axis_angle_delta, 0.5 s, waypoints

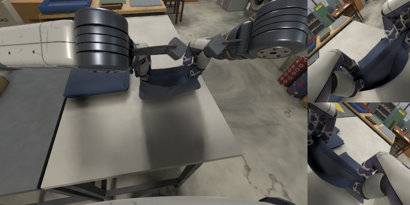R 458 -130 239, 12 16 -98, 91 37 17, 2, tips 16 40 124, 22 58 126, 4 57 125, -12 51 121, -27 53 109. L 442 3 241, 15 -12 -98, -97 14 -17, 2, tips 16 -42 123, 21 -57 126, 4 -61 124, -13 -54 122, -28 -56 109. Base. Head -3 52. Camera 125 -4 516, 62 -3 -78, -5 -100 0

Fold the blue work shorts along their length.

right position: 1.0 0.0 0.2; rotation: -0.82 0.06 -0.56 0.1; gripper: 0.0; thumb: 0.1 1.7 -0.7; index: -0.1 -1.2 -0.4; middle: 0.0 -0.4 -0.2; ring: 0.0 0.0 0.0; little: 0.0 0.0 0.0
left position: 0.8 0.1 0.1; rotation: 0.66 0.20 0.72 0.1; gripper: 0.0; thumb: 0.1 -1.2 -0.5; index: -0.1 1.2 -0.4; middle: 0.0 0.0 -0.1; ring: 0.0 -0.1 0.0; little: 0.0 -0.1 0.1
base: 0.0 0.0 0.0
